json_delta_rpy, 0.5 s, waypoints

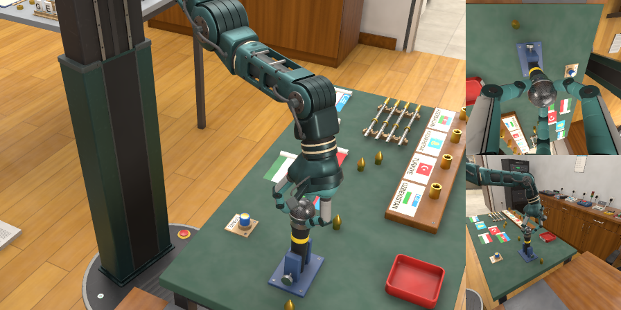R 617 -121 179, -26 10 -96, -90 35 28, 43, tips 0 -31 152, 24 14 152, -27 16 152. Camera 1041 -802 870, -54 61 -58, 75 66 -1

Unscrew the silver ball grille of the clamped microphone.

{"arm": {"position": {"x": 0.9, "y": 1.8, "z": 0.0}, "rotation": {"roll": 0.3, "pitch": 0.1, "yaw": -15.5}, "grip": 0.33, "thumb": {"thumb_x": 0.0, "thumb_y": -3.7, "thumb_z": 0.3}, "index": {"index_x": 3.3, "index_y": 1.3, "index_z": 0.2}, "middle": {"middle_x": -2.5, "middle_y": 1.9, "middle_z": 0.0}}}
